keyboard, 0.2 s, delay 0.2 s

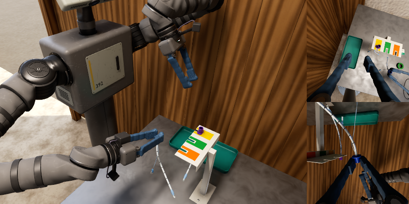R 10 530 522, 75 23 62, -66 20 72, 13. L 123 409 668, 44 86 -24, -48 0 -88, 36. Camera 759, 0 60 80, 100 0 0

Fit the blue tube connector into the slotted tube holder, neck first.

R> d13 r6 s12 i4 e4 l1 x13
